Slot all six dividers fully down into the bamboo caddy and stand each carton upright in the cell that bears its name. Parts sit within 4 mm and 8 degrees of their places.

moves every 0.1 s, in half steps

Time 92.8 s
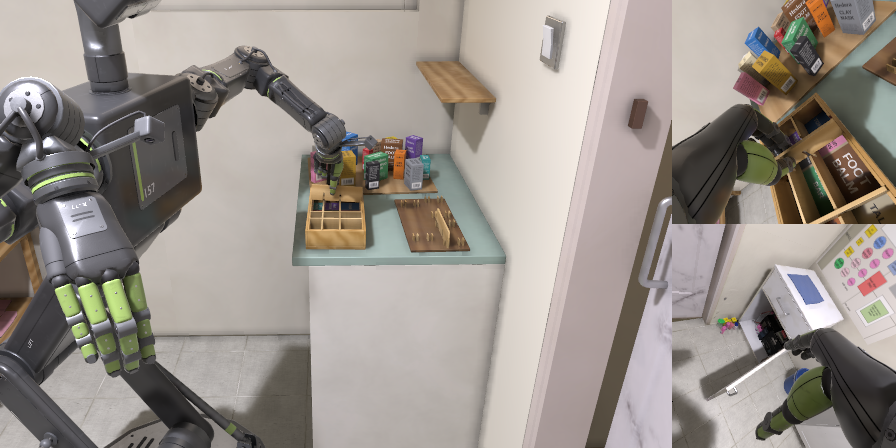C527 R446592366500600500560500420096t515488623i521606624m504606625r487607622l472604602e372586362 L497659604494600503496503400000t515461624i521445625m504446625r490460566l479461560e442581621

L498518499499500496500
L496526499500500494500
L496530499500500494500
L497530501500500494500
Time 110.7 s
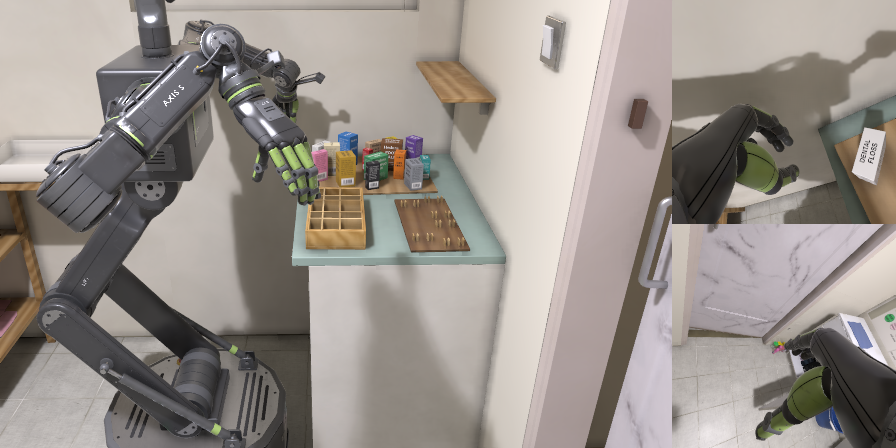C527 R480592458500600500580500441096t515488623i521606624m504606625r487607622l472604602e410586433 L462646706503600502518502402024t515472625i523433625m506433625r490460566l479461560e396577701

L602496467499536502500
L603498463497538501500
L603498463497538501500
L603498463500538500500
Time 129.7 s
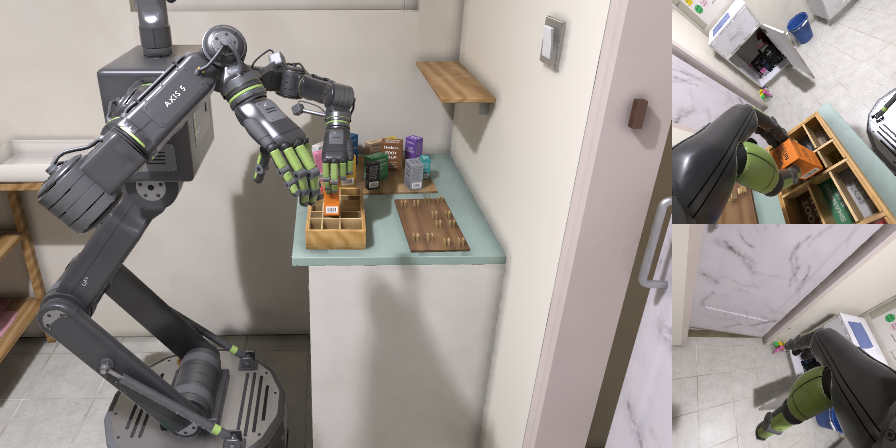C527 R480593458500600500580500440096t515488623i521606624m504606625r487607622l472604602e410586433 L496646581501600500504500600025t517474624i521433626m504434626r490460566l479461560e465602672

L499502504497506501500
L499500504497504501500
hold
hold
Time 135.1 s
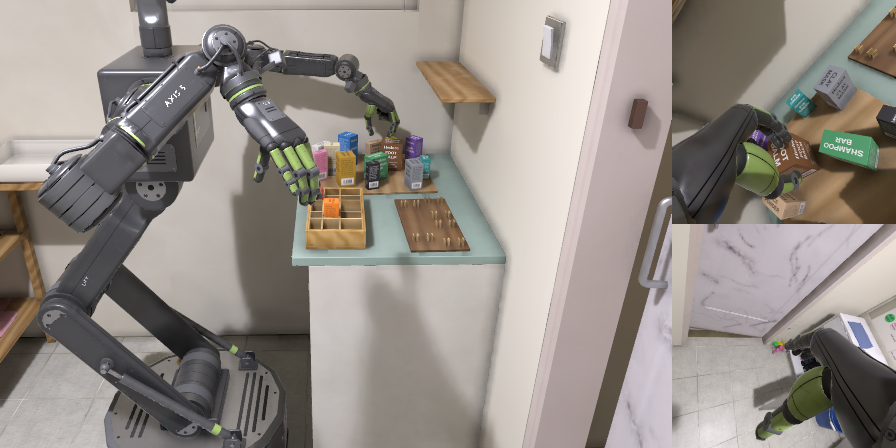C527 R480593458500600500580500441096t515488623i521606624m504606625r487607622l472604602e410586433 L533644686501600509400501508039t515481625i523426626m506426626r490460566l479461560e433592696

L532504593504464499500
L532508587504462499500
L529514577503462499500
L526524566502464501500
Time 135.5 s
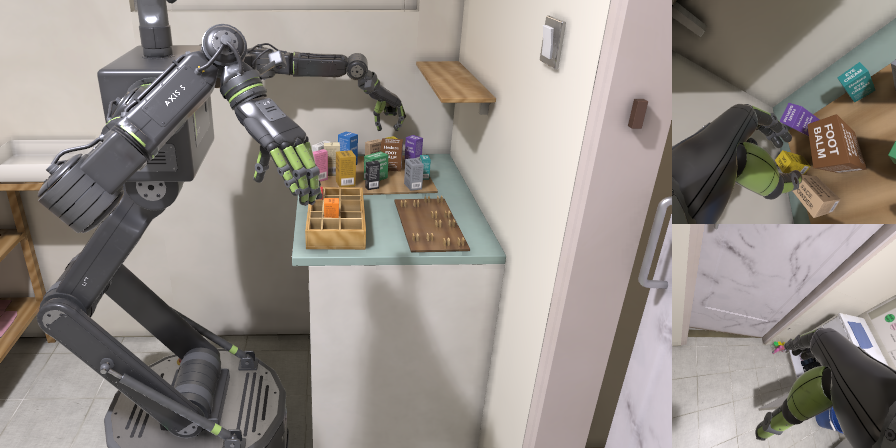C527 R480592458500600500580500441096t515488623i521606624m504606625r487607622l472604602e410586433 L540647705499599510402501481039t515480625i523426626m506426626r490460566l479461560e441594693

L523532556504462501500
L518532540504466501500
L511528523504476501500
L505520510502486501500
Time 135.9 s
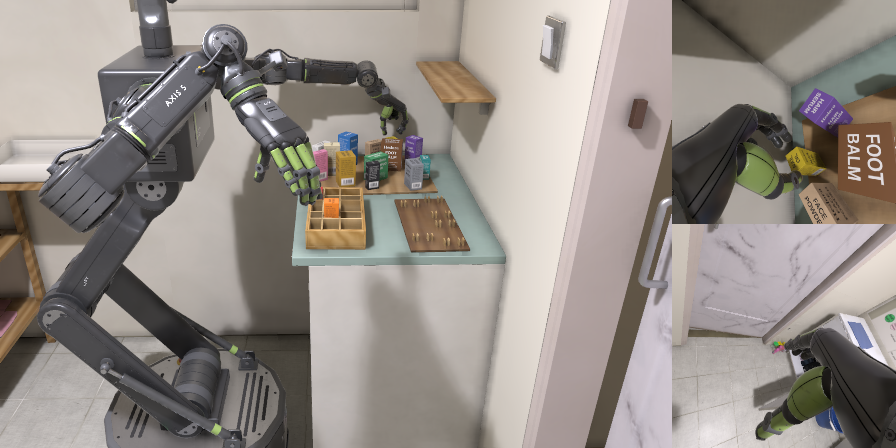C527 R480592458500600500580500441096t515488623i521606624m504606625r487607622l472604602e410586433 L544654714494599511409500458039t515481625i523426626m506426626r490460566l479461560e449596687

L501508503
hold
hold
hold
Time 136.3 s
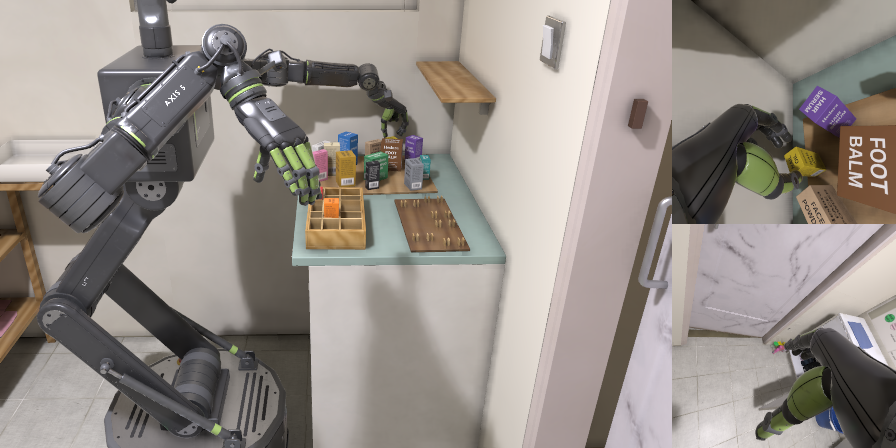C527 R480592458500600500580500441096t515488623i521606624m504606625r487607622l472604602e410586433 L545655715494599511410500456039t515481625i523426626m506426626r490460566l479461560e450597687

L497510501502496501500
L497522503502494501500
L497528501
L497526501500498500500
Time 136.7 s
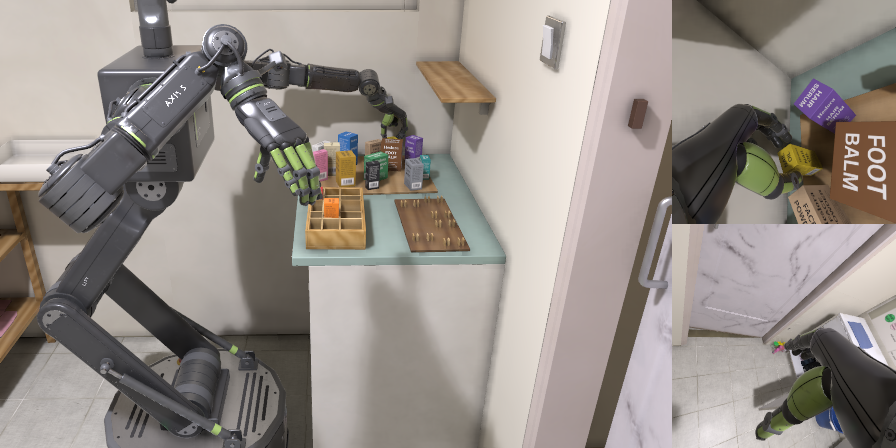C527 R480593458500600500580500440096t515488623i521606624m504606625r487607622l472604602e410586433 L544660715493599512412500453039t515481625i523426626m506426626r490460566l479461560e451599686

L498514499
L498502499
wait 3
Lt501492500i498506500m498507500
Li498508500m498508500
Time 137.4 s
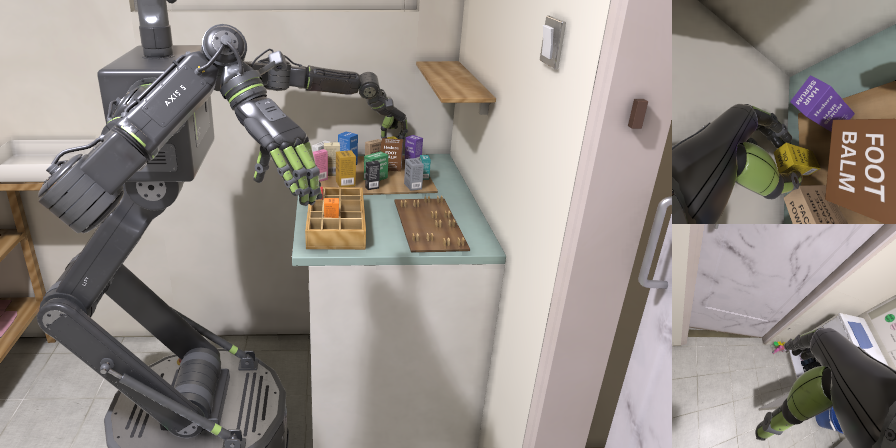C527 R480592458500600500580500441096t515488623i521606624m504606625r487607622l472604602e410586433 L544661715494599512412500453036t516479625i523428626m505428626r490460566l479461560e451600685

Lt500494500
Lt500496500m500503499
Lt500493499i499504498m500504498
Lt500491498i499506497m500505497
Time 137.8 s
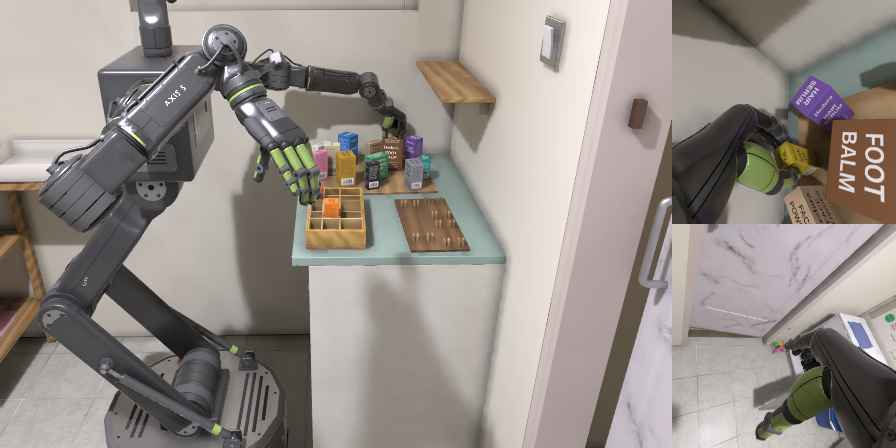C527 R480592458500600500580500441096t515488623i521606624m504606625r487607622l472604602e410586433 L544661715494599512412500453028t516476625i521433626m504433626r490460566l479461560e451600685

Lt500488497i499506497m500506497
Lt500486496i500507498
Lt501484496i500507499m500506499
Lt501482495i500508500m500506500
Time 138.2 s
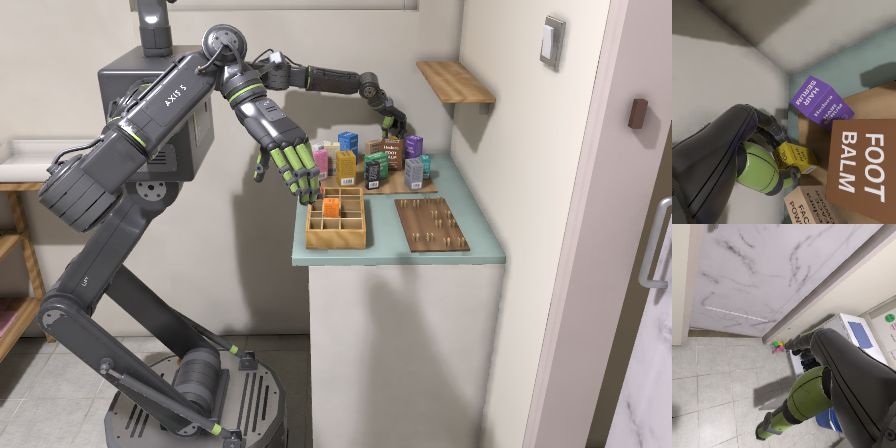C527 R480592458500600500580500441096t515488623i521606624m504606625r487607622l472604602e410586433 L544661715494599512412500453026t516474625i521433625m504434625r490460566l479461560e451600685

hold
hold
L496476499500506500500
L495450496500512500500e489474515
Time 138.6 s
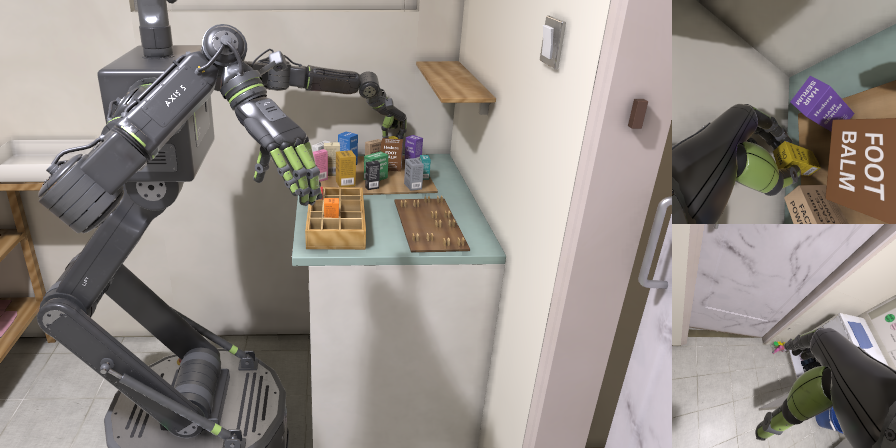C527 R480593458500600500580500441096t515488623i521606624m504606625r487607622l472604602e410586433 L544660715494599512411500455026t516473624i521432626m504433627r490460566l479461560e451599686

L489422488500522500500
L485408476500532500500
L477410463500536500500
L473424449500538500500
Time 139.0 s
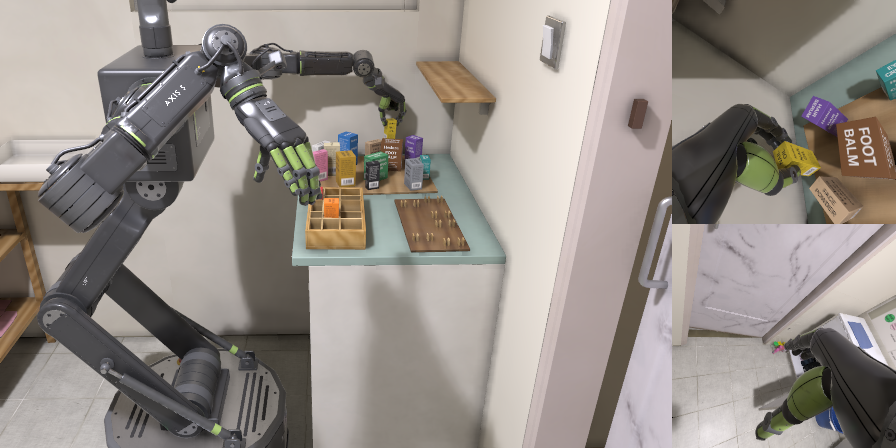C527 R480592458500600500580500441096t515488623i521606624m504606625r487607622l472604602e410586433 L542643711496599514404500474026t516473624i521432626m504433627r490460566l479461560e444592691

L469444435500538500500
L467460423500538500500
L462476413500538500500
L458486406497540501500
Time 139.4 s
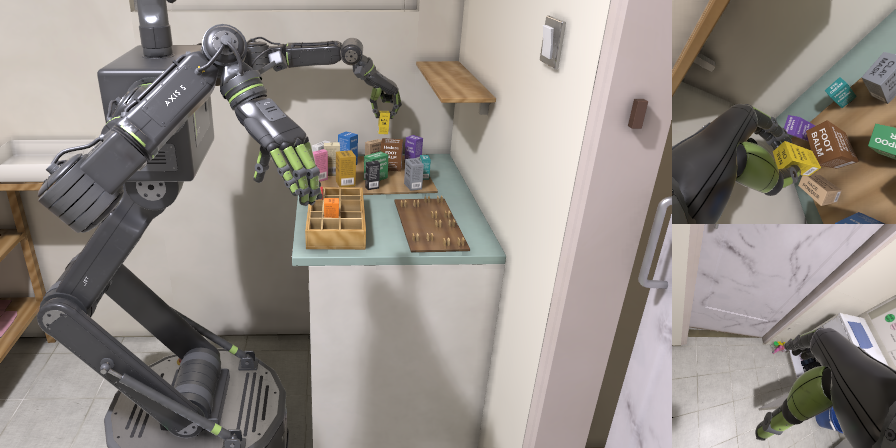C527 R480592458500600500580500440096t515488623i521606624m504606625r487607622l472604602e410586433 L535634695501599515400500501026t516473624i521432626m504433627r490460566l479461560e434589696

L457492401497540501500
L456496399499538502500
L458496399499538502500e478490508
L457498397497540501500
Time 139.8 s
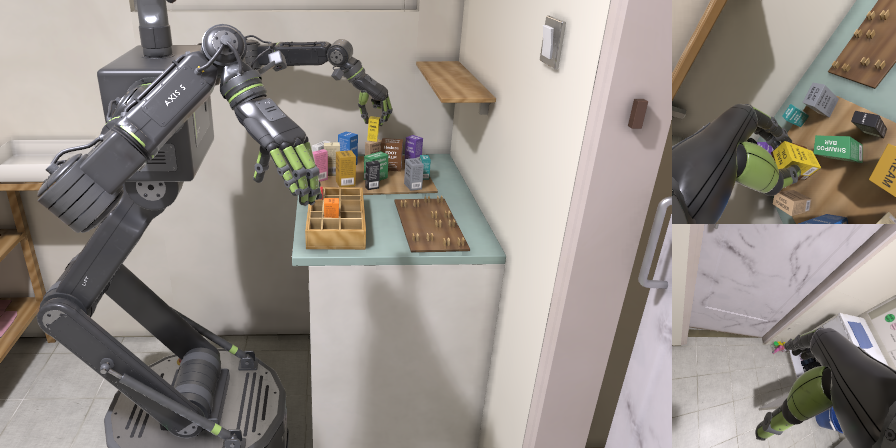C527 R480592458500600500580500440096t515488623i521606624m504606625r487607622l472604602e410586433 L526633674504599514405499530026t516473624i521432626m504433627r490460566l479461560e428588698

L458496399498538499500
L458498399499538502500
L457496401499538502500
L457496401499538502500
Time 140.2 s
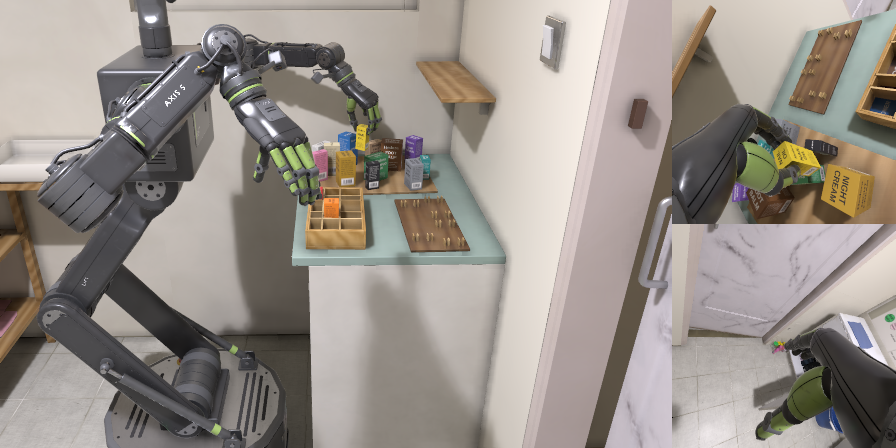C527 R480592458500600500580500440096t515488623i521606624m504606625r487607622l472604602e410586433 L516632652507599512417499556026t516473624i521432626m504433627r490460566l479461560e428588698

L457496401500538500500
L457498401498538499500
L457498401497538501500
L459496402499538502500
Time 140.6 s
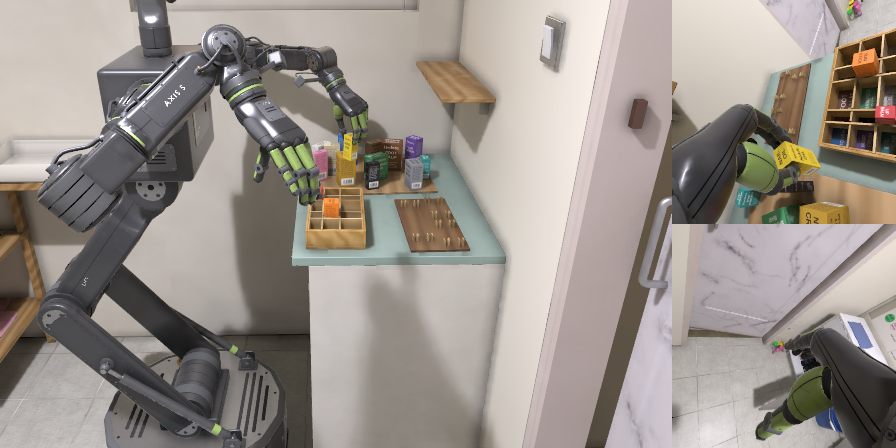C527 R480592458500600500580500441096t515488623i521606624m504606625r487607622l472604602e410586433 L507632631510599509436499577026t516473624i521432626m504433627r490460566l479461560e432590697

L459496402500538500500e547506480
L459496402500538500500e549506479
L459496402499538502500e558506471
L458498404499538502500e559510469
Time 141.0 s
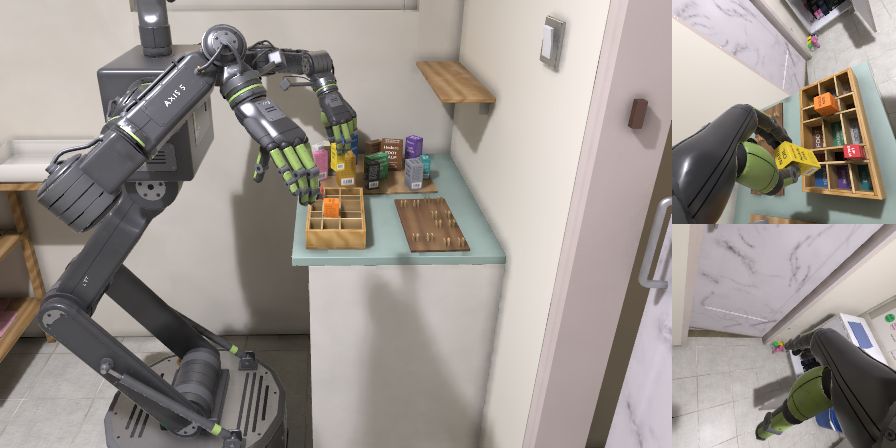C527 R480592458500600500580500440096t515488623i521606624m504606625r487607622l472604602e410585433 L498632609512599507460499592026t516473624i521432626m504433627r490460566l479461560e443591692

L458500406500538500500e561512463
L459502408500538500500e563514458
L462512413498536499500e561514451
L465524423497536501500e552520452
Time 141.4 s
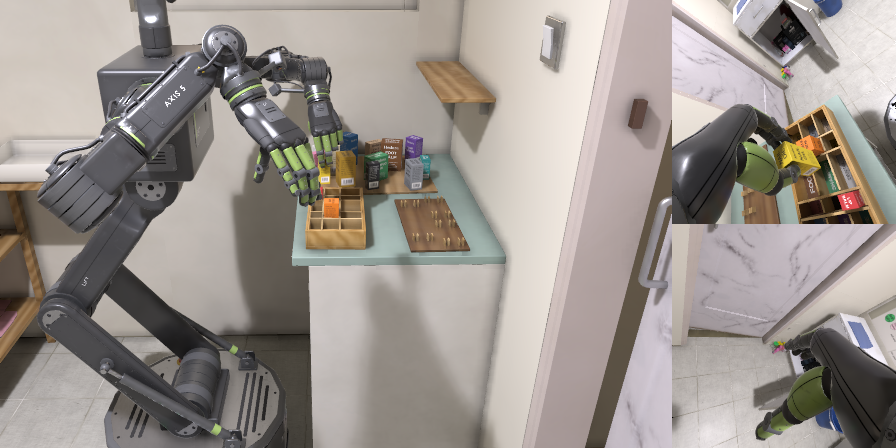C527 R480593458500600500580500440096t515488623i521606624m504606625r487607622l472604602e410586433 L490633589513599503488498599026t516473624i521432626m504433627r490460566l479461560e457594682

L474532447500528500500
L484536473500520500500
L491524490
hold
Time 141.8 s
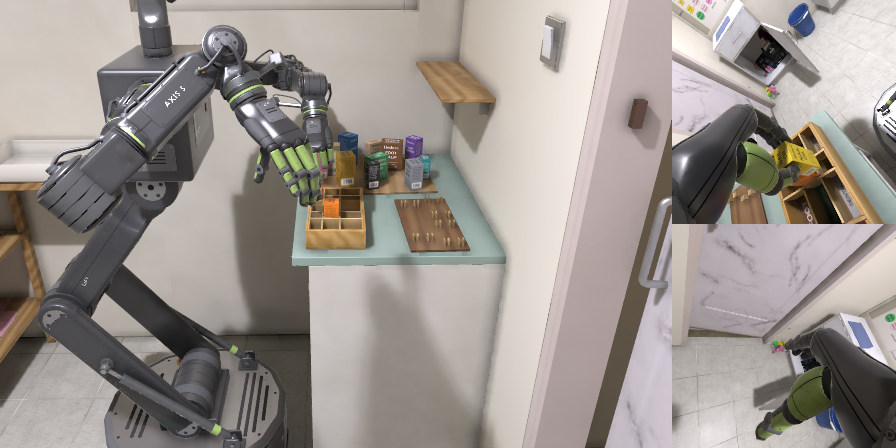C527 R480593458500600500580500440096t515488623i521606624m504606625r487607622l472604602e410585433 L486640581513599501503498600026t516473624i521432626m504433627r490460566l479461560e461598677

L497498501498500499500
hold
hold
hold
L499498504
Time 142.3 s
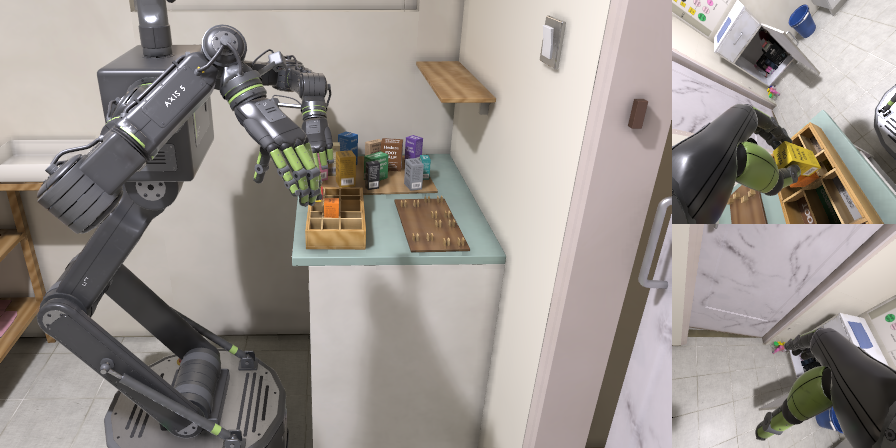C527 R480593458500600500580500441096t515488623i521606624m504606625r487607622l472604602e410585433 L486640581513599501503499600026t516473624i521432626m504433627r490460566l479461560e461598677

L499500504498502499500
L498502506494504500500
L498514506492504499500
L499532504492504499500
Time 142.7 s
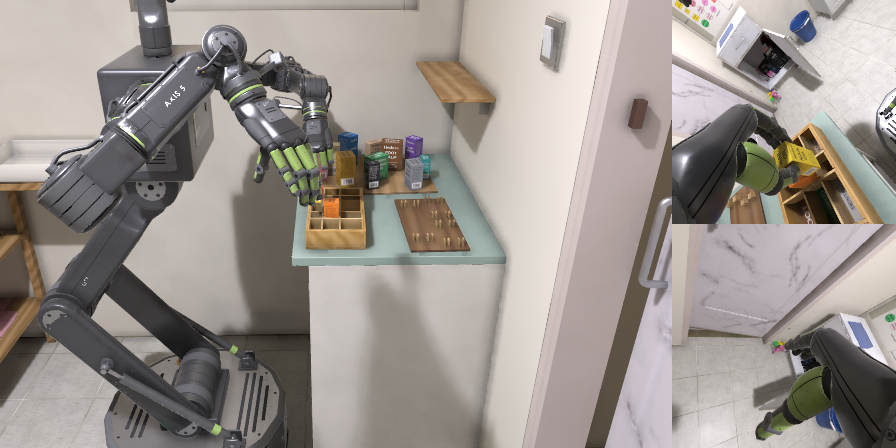C527 R480593458500600500580500441096t515488623i521606624m504606625r487607622l472604602e410585433 L486641581513599497505502600026t516473624i521432626m504433627r490460566l479461560e459600678

L499540504494504500500
L499538504
L499526502
L499510502
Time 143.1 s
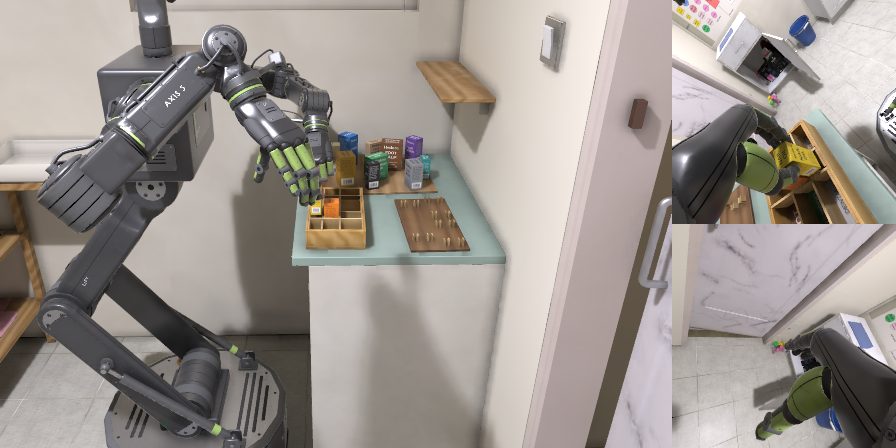C527 R480593458500600500580500440096t515488623i521606624m504606625r487607622l472604602e410586433 L486649581513599494507505600026t516473624i521432626m504433627r490460566l479461560e457604679

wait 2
L497498501
hold
L497500501
L497506501
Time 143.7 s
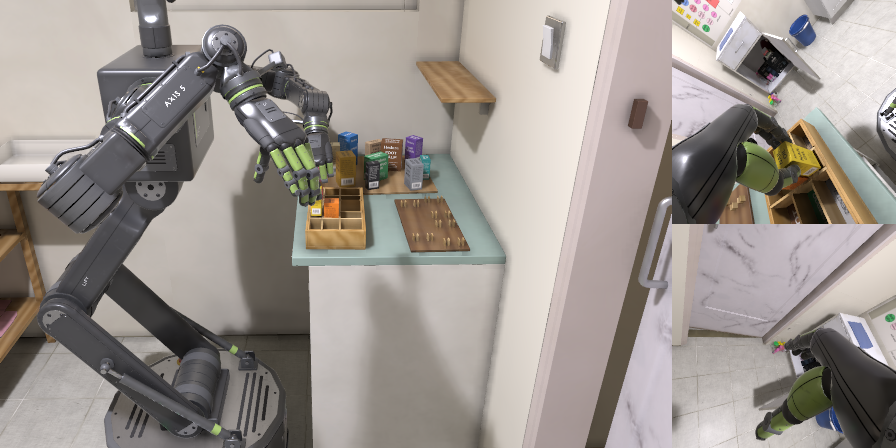C527 R480593458500600500580500440096t515488623i521606624m504606625r487607622l472604602e410586433 L486650581513599494507505600026t516473624i521432626m504433627r490460566l479461560e457604679

L497518501
L497532501
L499544504
L499546504
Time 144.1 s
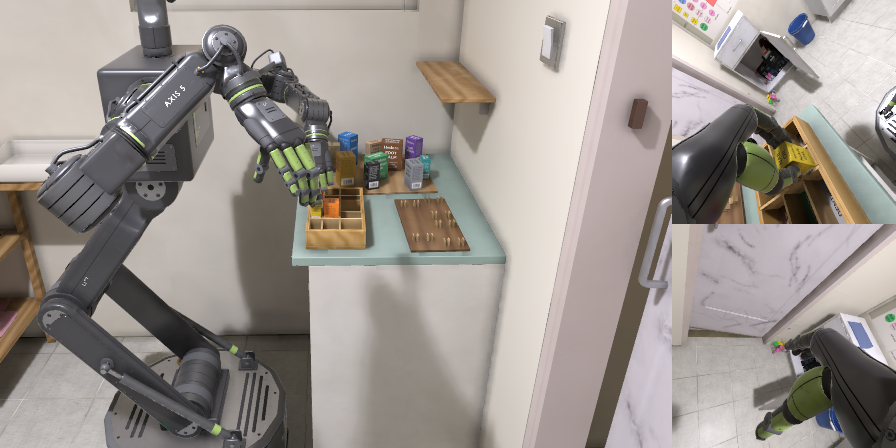C527 R480593458500600500580500441096t515488623i521606624m504606625r487607622l472604602e410585433 L485656581513599494507505600026t516473624i521432626m504433627r490460566l479461560e456607678

L499534502
L497520501
hold
L499500502
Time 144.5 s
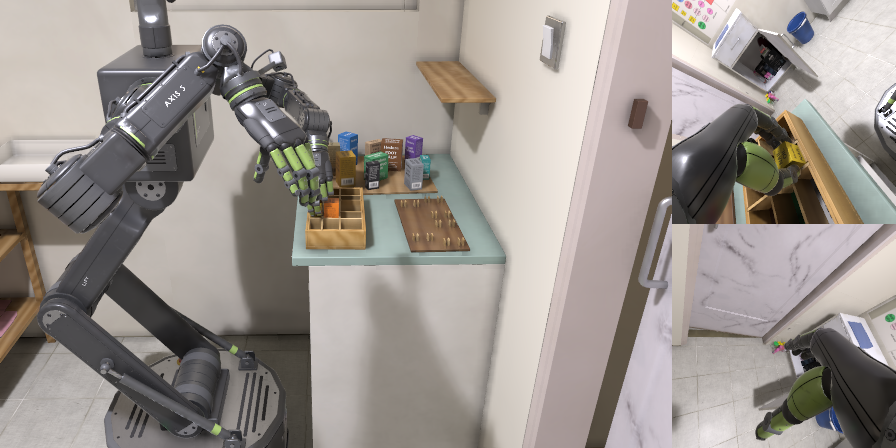C527 R480593458500600500580500441096t515488623i521606624m504606625r487607622l472604602e410585433 L485661581513599494507505600025t516473624i521432626m504433627r490460566l479461560e455610678

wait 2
Lt499500500i500501499m500501499
Lt499500500i500501500m500501500
Lt500502500i500498500m500498500
Lt500503500i499496500m500496500
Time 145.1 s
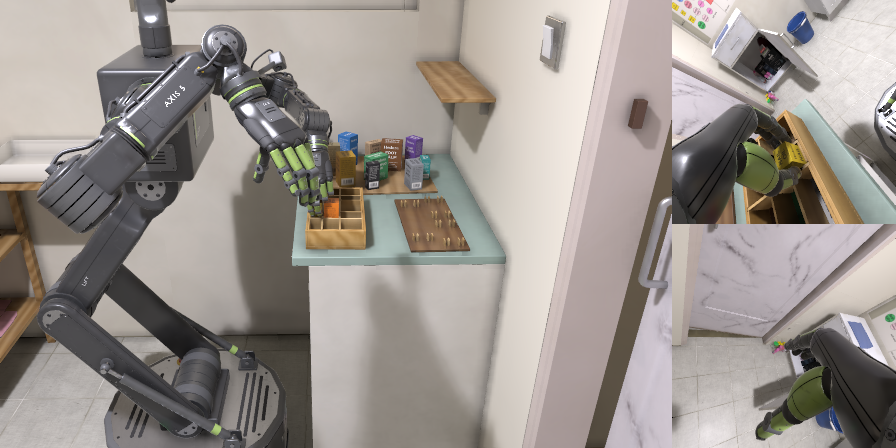C527 R480593458500600500580500441096t515488623i521606624m504606625r487607622l472604602e410586433 L485661581513599494507505600030t516476625i521431626m503431627r490460566l479461560e455610678

Lt500506499i500492499m500492499
Lt499505500i502495499m501495499
Lt499502500i503498499m502498499
Li502501500
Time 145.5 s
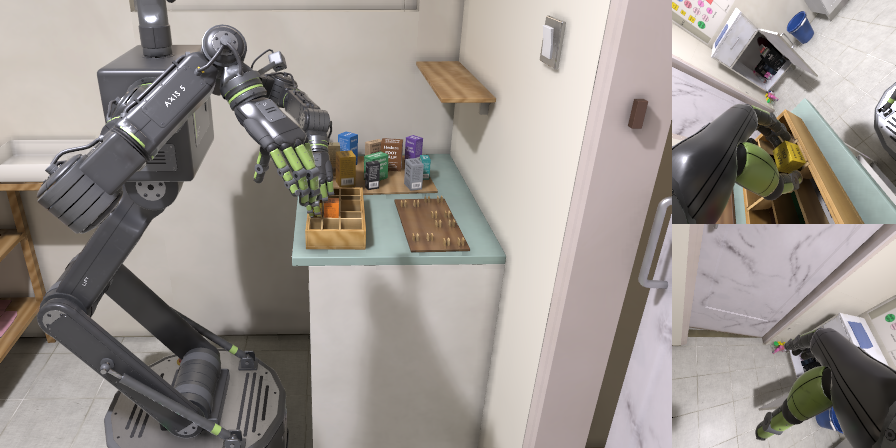C527 R480593458500600500580500440096t515488623i521606624m504606625r487607622l472604602e410586433 L486662581513599494507505600040t515481624i523425625m505426625r490460566l479461560e455610678

Lm502501500
Li501501500
L499488502
L499468502
L506446515500498500500
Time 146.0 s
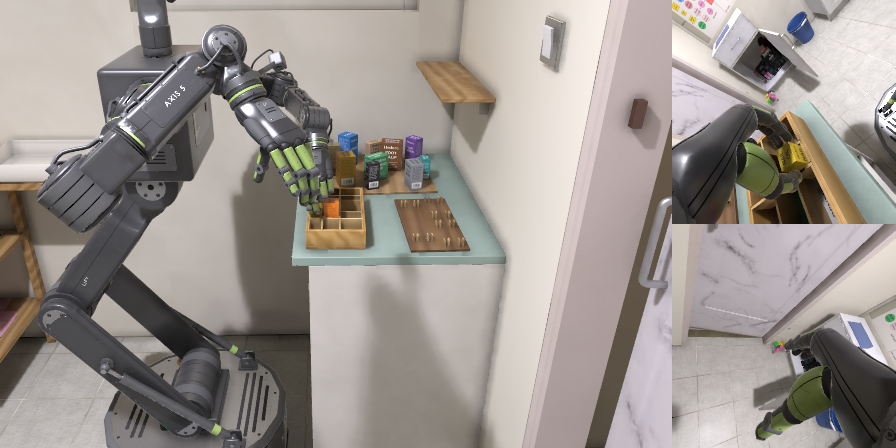C527 R480593458500600500580500441096t515488623i521606624m504606625r487607622l472604602e410586433 L486660581513599494507505600038t515480624i524427625m506427626r490460566l479461560e456609678

L516432535499494502500
L529440558501490503500
L539466579503486503500
L547488592503484505500e463472534
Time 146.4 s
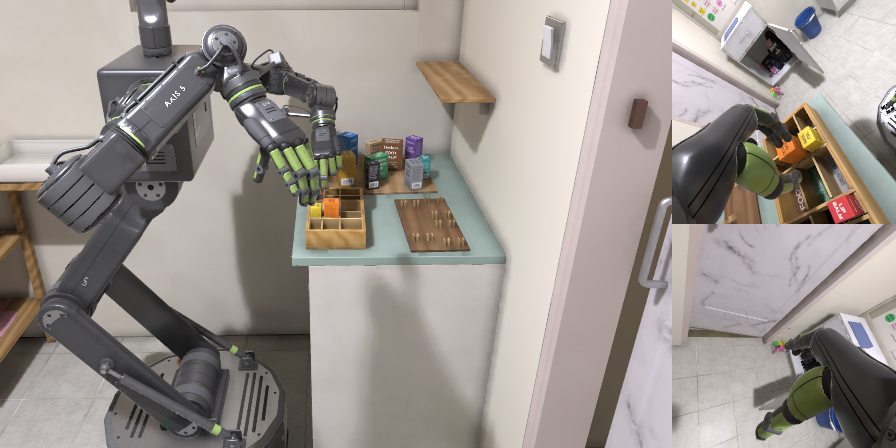C527 R480593458500600500580500440096t515488623i521606624m504606625r487607622l472604602e410585433 L492648592512599496500504600038t515480624i524427625m507427626r490460566l479461560e451602684

L549498594502484507500
L550500595503484505500
L549500592503484505500
L547500592503482505500
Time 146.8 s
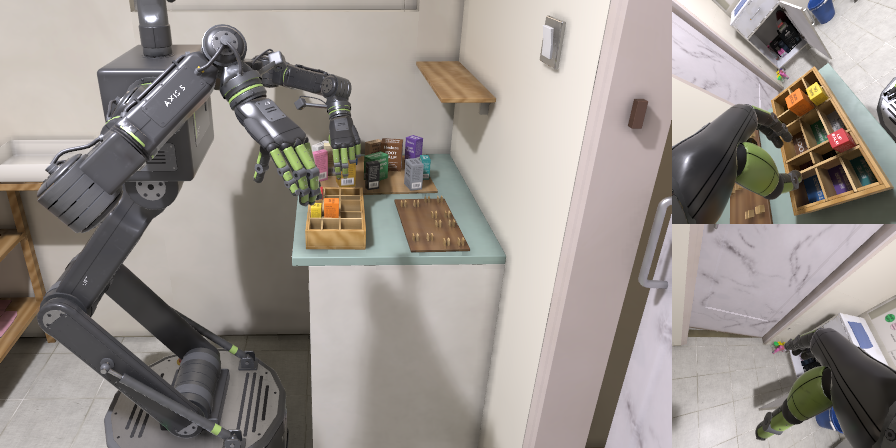C527 R480593458500600500580500441096t515488623i521606624m504606625r487607622l472604602e410585433 L503648613508600499488502599038t515480624i524427625m507427626r490460566l479461560e445598690

L549500592501482504500
L549502592501484504500
L549504592503484505500
L550506591503484505500
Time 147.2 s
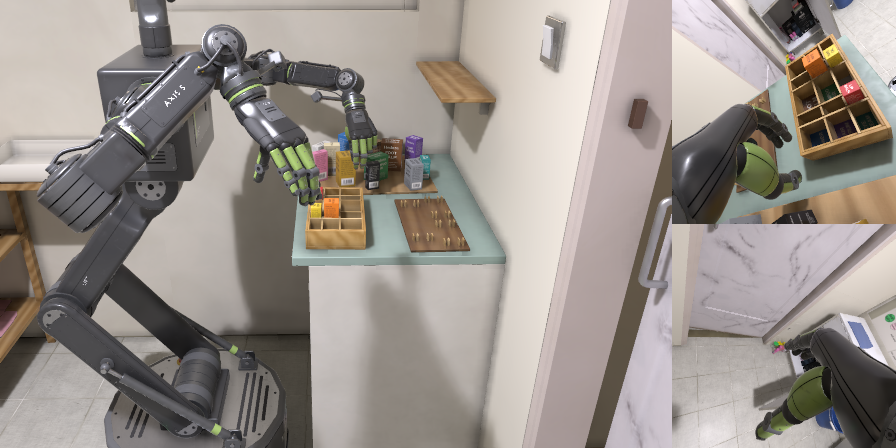C527 R480593458500600500580500441096t515488623i521606624m504606625r487607622l472604602e410585433 L514649633504600500475501597038t515480624i524427625m507427626r490460566l479461560e442598691

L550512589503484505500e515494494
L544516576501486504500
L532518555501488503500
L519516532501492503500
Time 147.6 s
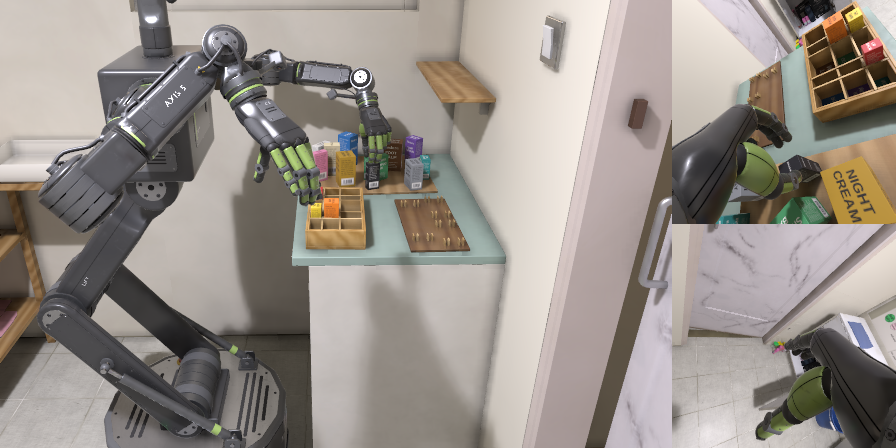C527 R480593458500600500580500441096t515488623i521606624m504606625r487607622l472604602e410586433 L523652649500600501465499594038t515480624i524427625m507427626r490460566l479461560e445598690

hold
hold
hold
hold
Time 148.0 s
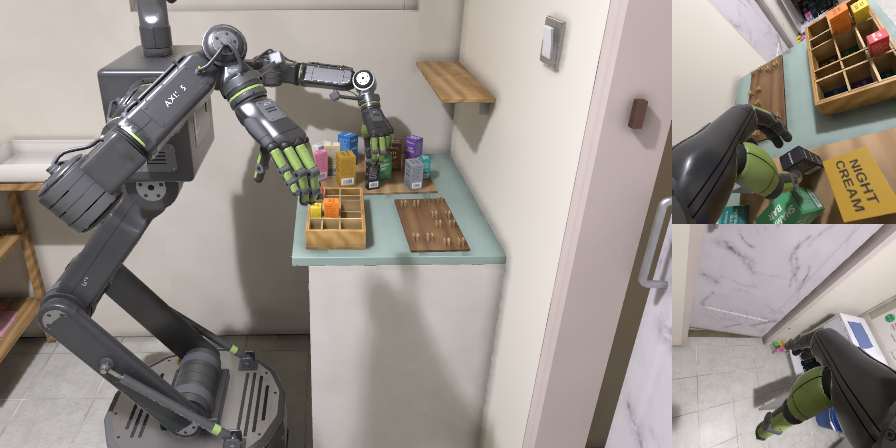C527 R480593458500600500580500441096t515488623i521606624m504606625r487607622l472604602e410586433 L524653650499600501464498593038t515480624i524427625m507427626r490460566l479461560e446598689

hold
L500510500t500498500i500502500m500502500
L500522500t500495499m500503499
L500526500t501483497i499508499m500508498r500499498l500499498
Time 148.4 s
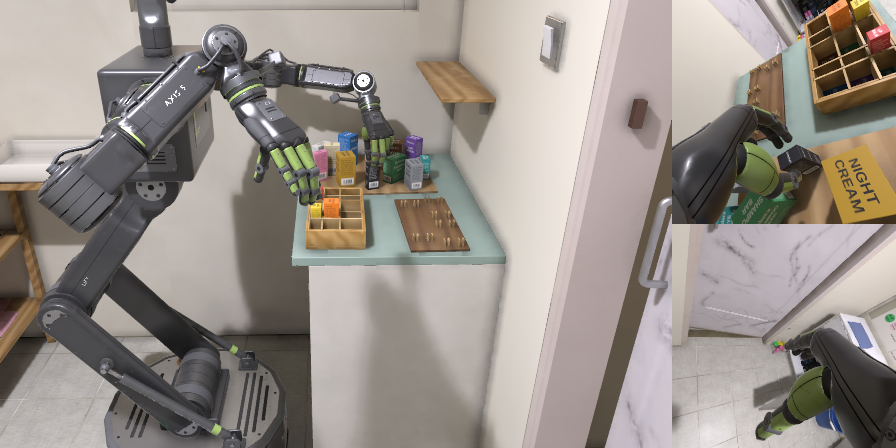C527 R480593458500600500580500441096t515488623i521606624m504606625r487607622l472604602e410586433 L525656650500600502464498593035t515478624i524428625m506428625r490460566l479461560e446599689

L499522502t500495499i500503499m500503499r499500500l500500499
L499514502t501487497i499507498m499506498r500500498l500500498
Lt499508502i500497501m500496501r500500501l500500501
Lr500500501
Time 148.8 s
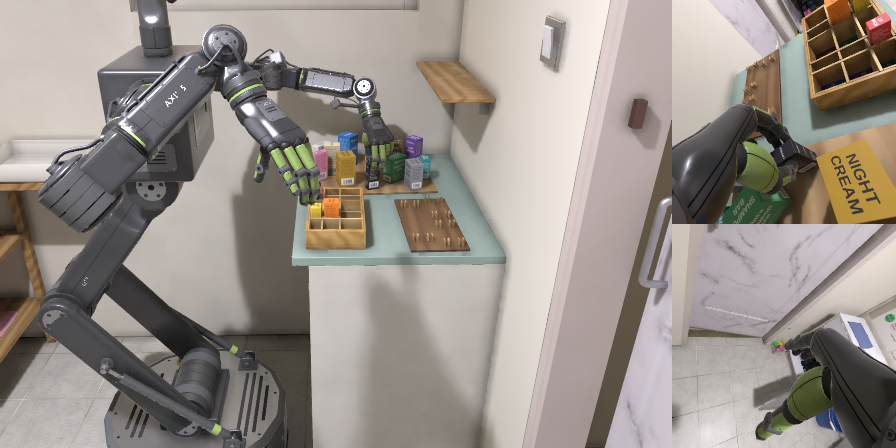C527 R480593458500600500580500441096t515488623i521606624m504606625r487607622l472604602e410586433 L525659650500600502464498593020t516468623i523433624m506433624r490460565l479461558e447600688

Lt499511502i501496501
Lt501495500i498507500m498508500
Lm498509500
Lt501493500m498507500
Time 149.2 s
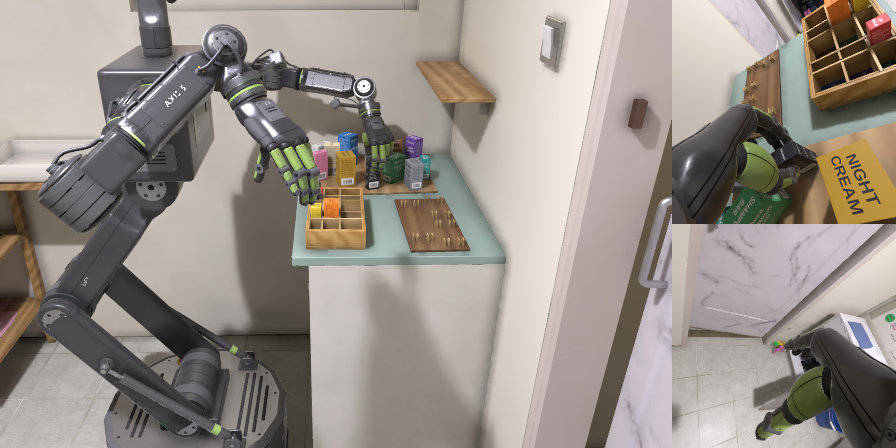C527 R480593458500600500580500441096t515488623i521606624m504606625r487607622l472604602e410586433 L525659650500600502464498593020t516471624i522435625m505436625r490460566l479461559e447600688

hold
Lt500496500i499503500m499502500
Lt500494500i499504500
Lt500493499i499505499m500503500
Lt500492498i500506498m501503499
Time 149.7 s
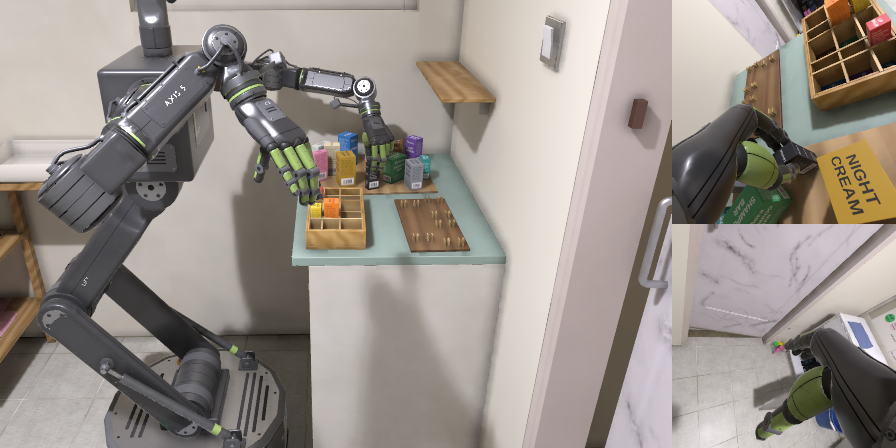C527 R480593458500600500580500441096t515488623i521606624m504606625r487607622l472604602e410586433 L525659650500600502464498593017t516470625i521437626m503437626r490460566l479461559e447600688

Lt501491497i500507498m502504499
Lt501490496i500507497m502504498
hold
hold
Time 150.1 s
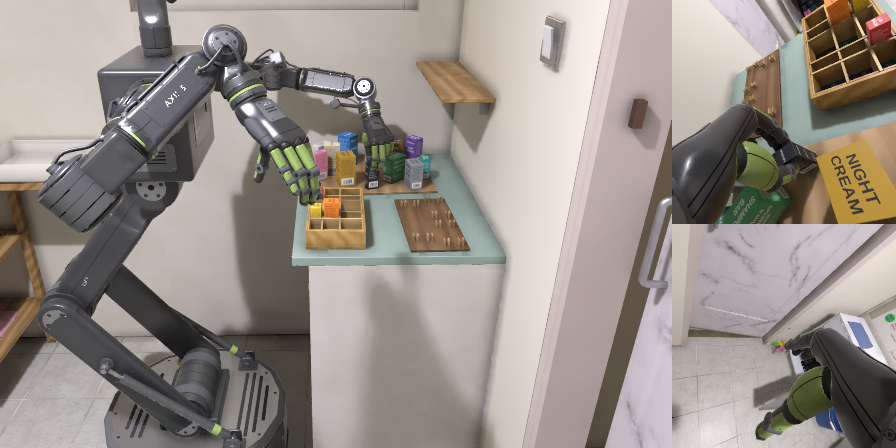C527 R480593458500600500580500441096t515488623i521606624m504606625r487607622l472604602e410586433 L525659650500600502464498593016t516470624i521438625m505438625r490460566l479461559e447600688

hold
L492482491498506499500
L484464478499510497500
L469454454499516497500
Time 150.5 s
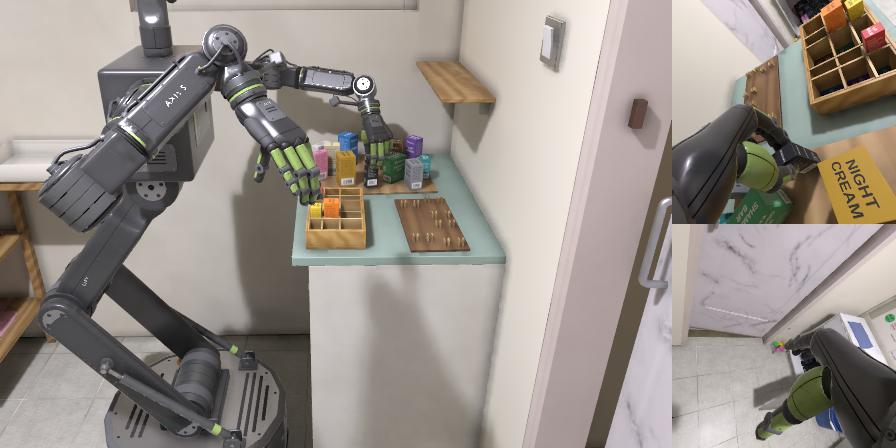C527 R480593458500600500580500441096t515488623i521606624m504606625r487607622l472604602e410586433 L524656648500600501467499595016t516470624i521438625m506438625r490460566l479461559e446600689

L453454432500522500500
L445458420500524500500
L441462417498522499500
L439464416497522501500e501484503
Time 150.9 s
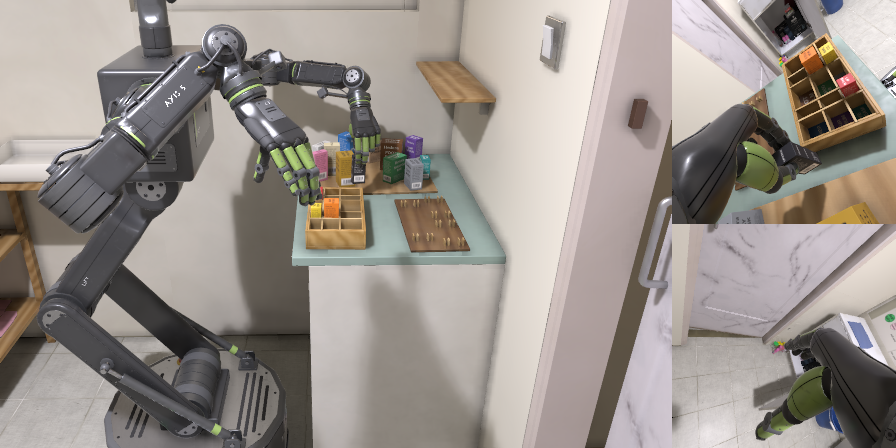C527 R480593458500600500580500440096t515488623i521606624m504606625r487607622l472604602e410586433 L513647632501600500483500599016t516470624i521438625m506438625r490460566l479461559e444598690

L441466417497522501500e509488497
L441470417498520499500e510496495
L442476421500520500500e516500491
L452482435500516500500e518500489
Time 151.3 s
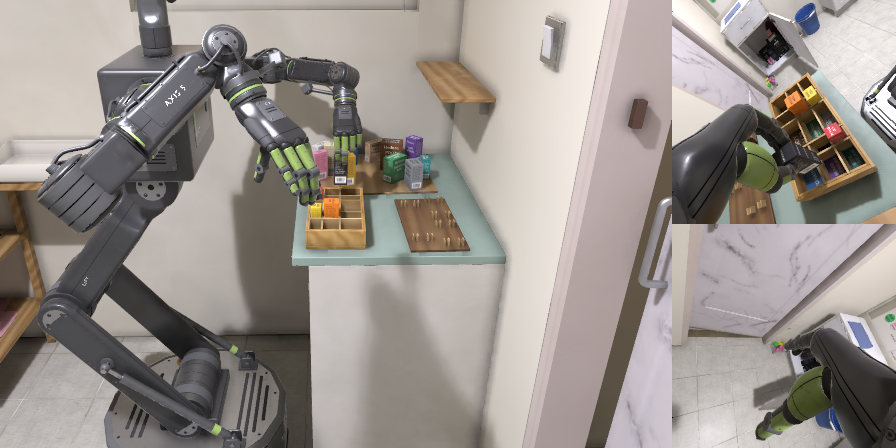C527 R480593458500600500580500440096t515488623i521606624m504606625r487607622l472604602e410585433 L500641614502600500499500600016t516470624i521438625m506438625r490460566l479461559e447596689

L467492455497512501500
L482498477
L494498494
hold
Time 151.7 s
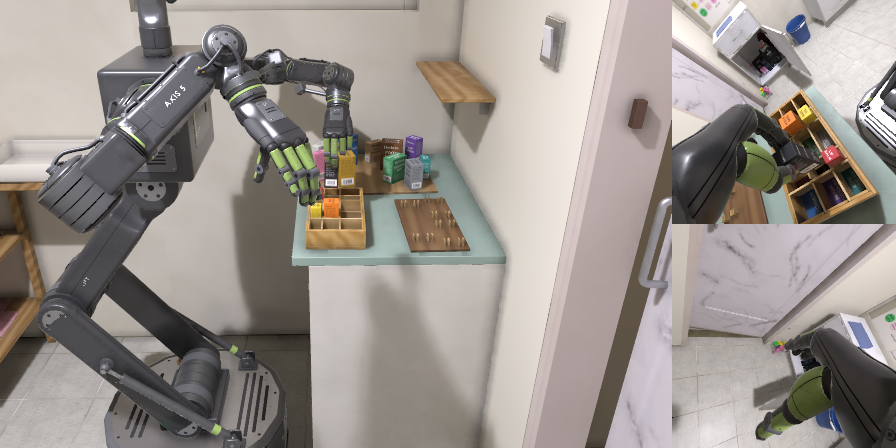C527 R480593458500600500580500441096t515488623i521606624m504606625r487607622l472604602e410586433 L496640608501600499504501600016t516470624i521438625m506438625r490460566l479461559e449596688

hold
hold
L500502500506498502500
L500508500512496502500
